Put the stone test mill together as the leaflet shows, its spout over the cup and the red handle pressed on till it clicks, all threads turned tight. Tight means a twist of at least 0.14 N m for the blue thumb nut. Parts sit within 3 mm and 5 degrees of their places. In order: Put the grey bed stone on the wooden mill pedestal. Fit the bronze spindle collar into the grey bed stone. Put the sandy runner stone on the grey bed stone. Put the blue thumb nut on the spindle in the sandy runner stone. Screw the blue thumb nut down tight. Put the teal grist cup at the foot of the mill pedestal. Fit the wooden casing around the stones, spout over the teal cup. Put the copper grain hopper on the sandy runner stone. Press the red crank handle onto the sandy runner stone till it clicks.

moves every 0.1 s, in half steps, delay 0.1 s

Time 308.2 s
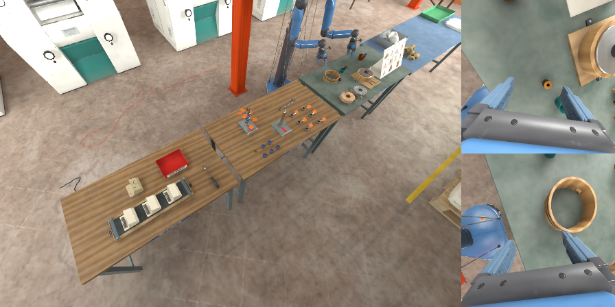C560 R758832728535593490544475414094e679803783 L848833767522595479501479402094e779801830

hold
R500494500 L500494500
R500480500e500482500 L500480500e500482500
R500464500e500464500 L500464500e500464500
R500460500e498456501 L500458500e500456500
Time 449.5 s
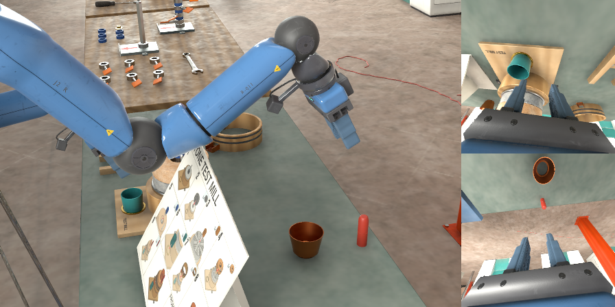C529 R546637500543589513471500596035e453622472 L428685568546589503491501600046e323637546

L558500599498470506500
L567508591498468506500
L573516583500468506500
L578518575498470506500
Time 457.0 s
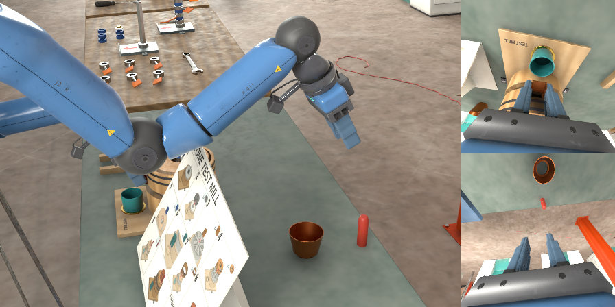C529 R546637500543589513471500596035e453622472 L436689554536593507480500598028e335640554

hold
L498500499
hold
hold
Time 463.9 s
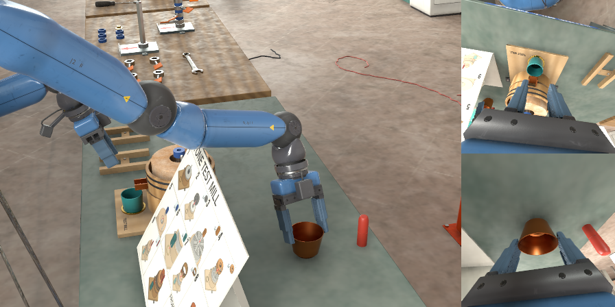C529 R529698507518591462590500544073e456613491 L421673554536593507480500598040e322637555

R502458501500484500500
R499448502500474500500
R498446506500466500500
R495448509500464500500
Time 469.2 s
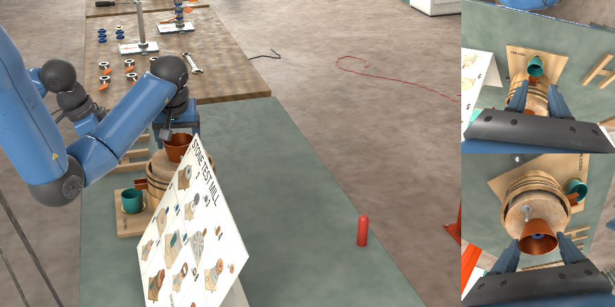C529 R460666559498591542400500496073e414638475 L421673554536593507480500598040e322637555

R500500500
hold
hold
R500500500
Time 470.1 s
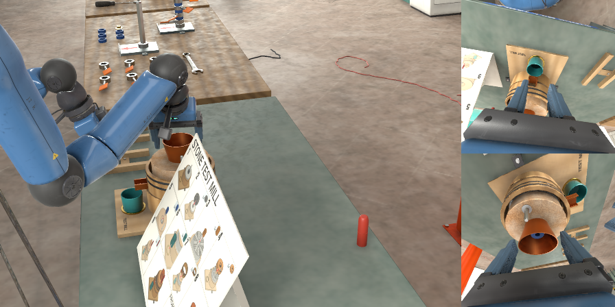C529 R460664559498591542400500496086e414638475 L421673554536593507480500598040e322637555

R527456466502512501500
R554464458500520500500
R580470451500526500500
R591478446500528500500
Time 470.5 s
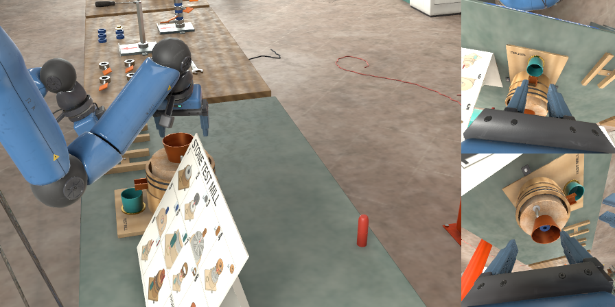C529 R466655551502590543400500505086e416638474 L421673554536593507480500598040e322637555

R592486444500528500500
R593492442501528498500
R591494440501528498500
R586498436501528498500
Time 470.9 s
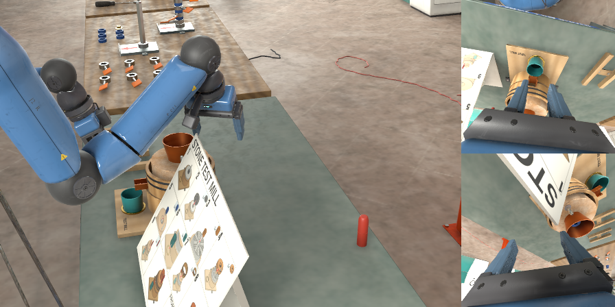C529 R487651538511590542404500527086e423637473 L421673554536593507480500598040e322637555

R585502432501528498500
R581510426501528498500
R577514425501528498500
R574518422501528498500
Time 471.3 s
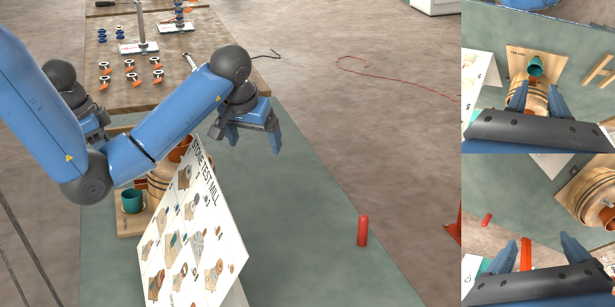C529 R506652523521590539411500546086e429635470 L421673554536593507480500598040e322637555

R570522419501528498500
R566526420501528498500
R566528420501528498500
R566532420501528498500
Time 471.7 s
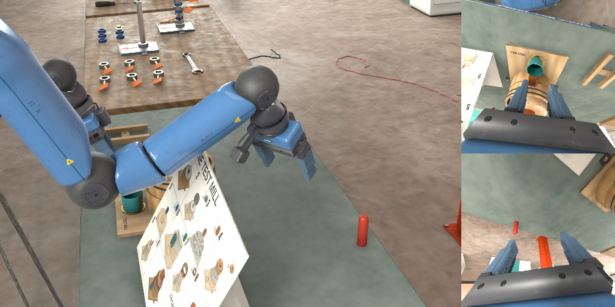C529 R522657506529589535423500564086e433634466 L421673554536593507480500598040e322637555

R565534421501528498500
R565536421501528498500
R565538421501528498500
R565538423501528498500
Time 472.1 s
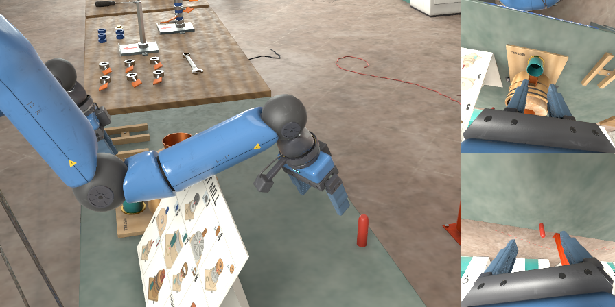C529 R536664488536589529439500579086e438632461 L421673554536593507480500598040e322637555

R567536424501528498500
R569536425501528496500
R570534427501528496500
R565528436501524498500
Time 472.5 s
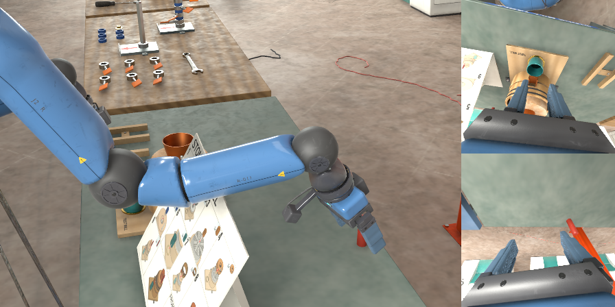C529 R551673471543588521457500590086e446628457 L421673554536593507480500598040e322637555

R555520448501520498500
R531510472499512498500
R509502492
hold
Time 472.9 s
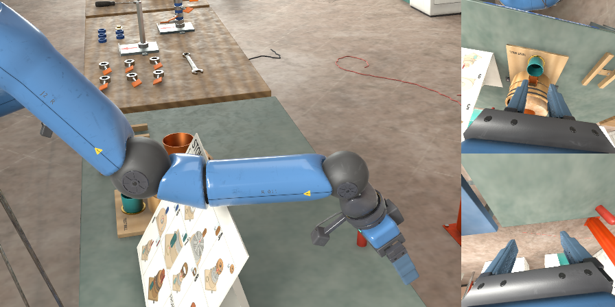C529 R563678459547587515470499596086e456622454 L422673554536593507480500598040e322637555

R497498503500500500500
B499500501
B497501510
B494502527
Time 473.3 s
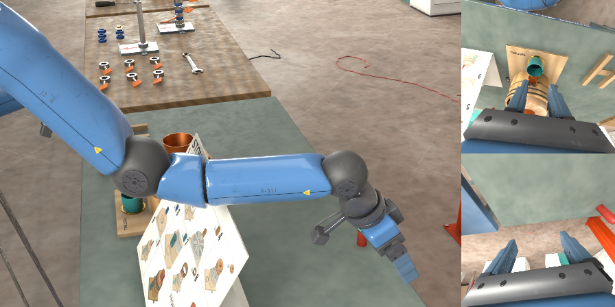C529 R563678459547587515471500596086e455622454 L421673554536593507480500598040e322637554

B491504545
B488505556
B487505559
B487504555
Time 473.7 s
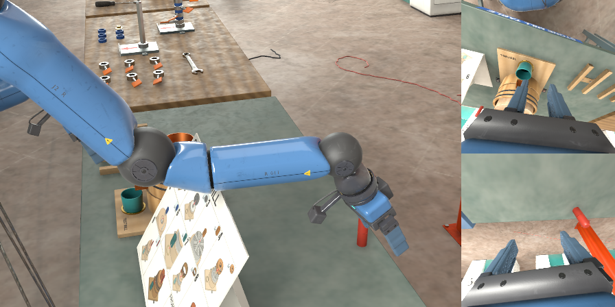C529 R562678484544587520459499591086e456622466 L410673561535593512468500595040e312637549

B490504544
B494502528
hold
hold
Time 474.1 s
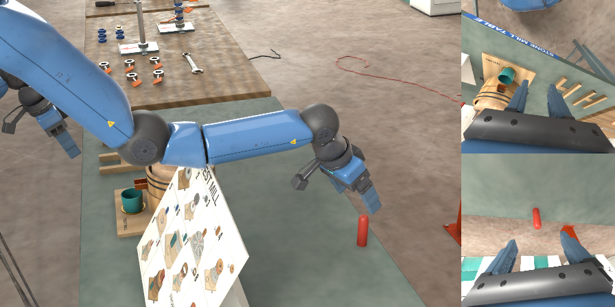C529 R556677512542587526447500585086e454622479 L395673567534593516456501590040e300637542

hold
hold
hold
hold
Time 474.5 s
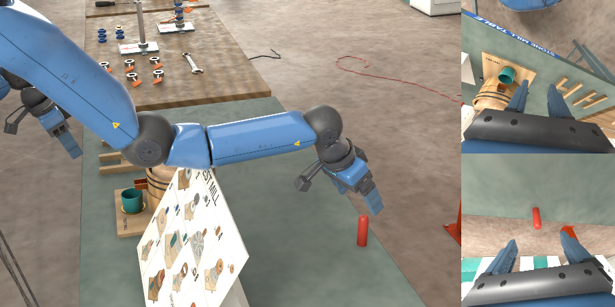C529 R557678511541587526447500585086e454622479 L396673566533593516456500590040e300637542

hold
hold
R503502499
hold
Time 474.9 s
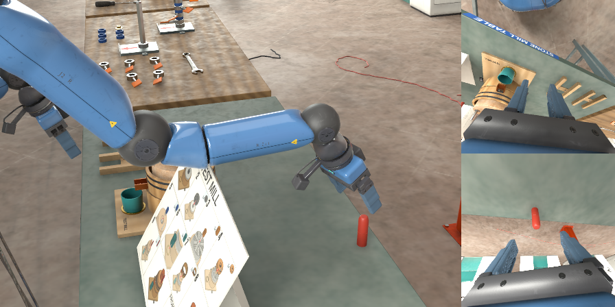C529 R556677512542587526447500585086e454622479 L395673567533593516456500590040e300637542

R500504500500500500460
R498514499500500500460
R498524499500500500460
R503526499
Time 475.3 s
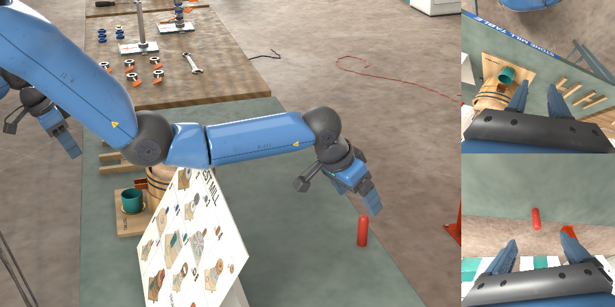C529 R557679512541587526447500585086e454622479 L396673567533593516456500590040e300637542

R504524500500500500469
R503514499
hold
hold
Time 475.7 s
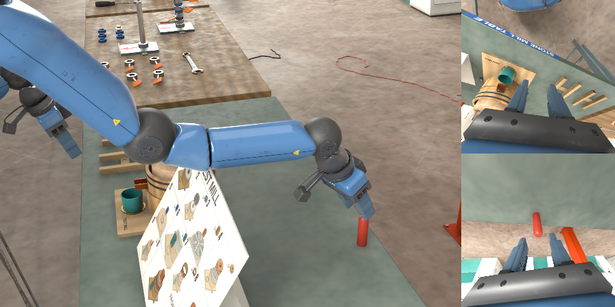C529 R557684511541587526447500585044e456621479 L396673567533593516456500590040e300637542

hold
hold
R506514506
R513530513499500502500
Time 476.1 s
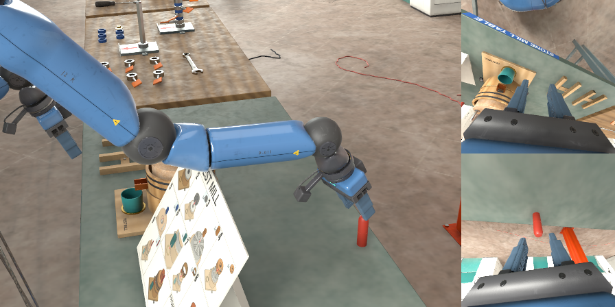C529 R557684511541587526447500585044e456621479 L396673567533593516456500590040e300637542

R518536513
R517532510
R512524507
R507516504
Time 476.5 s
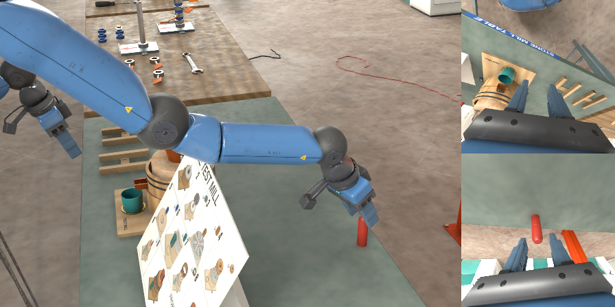C529 R561691514541588526447500585044e463614482 L396673567533593516456500590040e300637542

hold
R500500500
hold
R500500500500500500460
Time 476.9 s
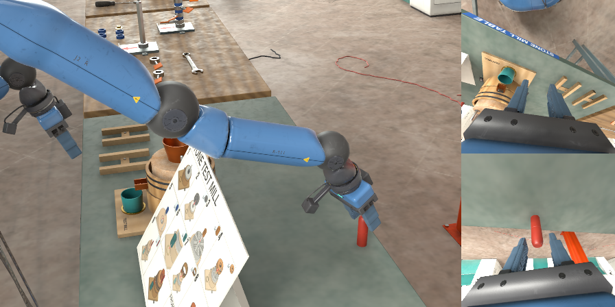C529 R561694515541588526447500585044e466610483 L396673567533593516456500590040e300637542

R500500500500500500460
R500500500500500500460
R498500499500500500463
hold
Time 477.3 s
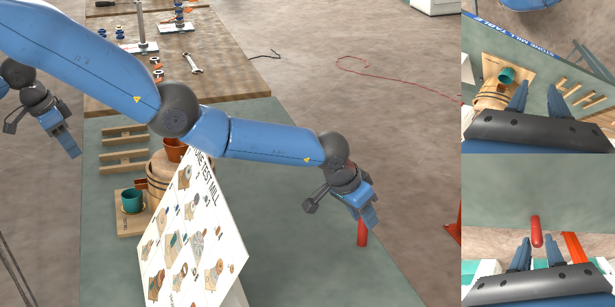C529 R562694515541588526447500585021e466610483 L396673567533593516456500590040e300637542

hold
hold
hold
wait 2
R499470502500498500500
